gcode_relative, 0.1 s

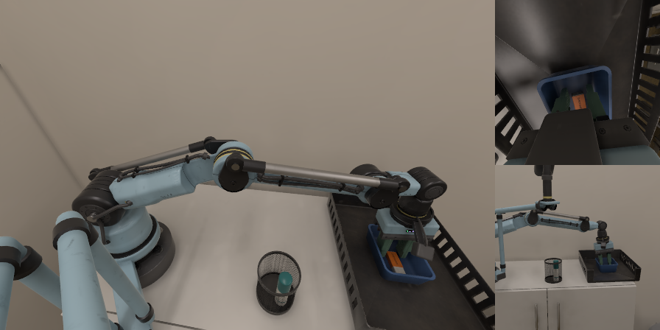R 498 -362 824, 10 -10 -99, 70 -70 14, 34. Camera 52 -370 1282, 48 65 -59, 80 -60 0

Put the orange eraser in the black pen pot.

G91 G1 X0.6 Y0.7 Z-0.3 A0.0 B0.0 C0.0 S26.6
